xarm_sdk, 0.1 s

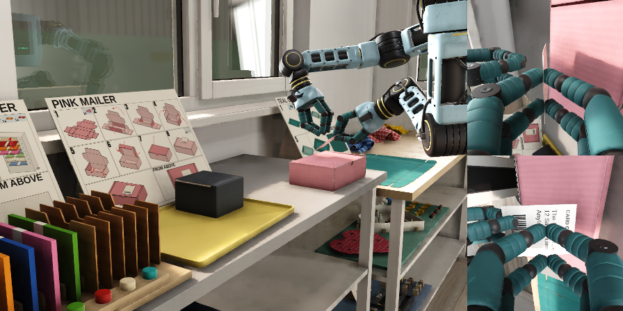R 461 -80 144, -50 3 -86, 86 -5 -50, 0, tips 18 -6 130, 19 7 130, -19 9 130, -19 -4 130. L 404 -76 136, 83 -4 -55, -55 3 -83, 0, tips 18 4 130, 19 -8 130, -19 -6 130, -19 6 130. Base. Camera -133 1246 344, 55 -81 -19, -83 -57 0
right.set_servo_cartesian([461.3, -79.7, 144.3, -149.7, -0.2, 86.6])
right.set_gripper_position(0)
right.move_thumb(18.4, -6.0, 130.3)
right.move_index(18.6, 7.3, 130.1)
right.move_middle(-18.6, 8.7, 130.3)
right.move_ring(-18.6, -4.4, 130.2)
left.set_servo_cartesian([403.8, -76.2, 136.1, -123.5, 0.2, -93.1])
left.set_gripper_position(0)
left.move_thumb(18.4, 3.8, 130.1)
left.move_index(18.6, -7.7, 130.0)
left.move_middle(-18.6, -6.1, 130.1)
left.move_ring(-18.6, 5.8, 129.8)
base.move(0.0, 0.0, 0.0)

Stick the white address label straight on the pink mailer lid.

right.set_servo_cartesian([461.2, -80.0, 143.5, -149.7, -0.3, 86.6])
right.move_thumb(18.4, -4.7, 129.8)
right.move_index(18.6, 3.3, 129.2)
right.move_middle(-18.6, 4.8, 129.0)
right.move_ring(-18.6, -0.6, 129.0)
left.set_servo_cartesian([401.4, -76.5, 117.2, -125.4, 0.1, -92.3])
left.move_thumb(18.5, -4.1, 126.1)
left.move_index(18.6, 6.6, 122.7)
left.move_middle(-18.6, 7.2, 123.3)
left.move_ring(-18.6, -2.7, 125.9)
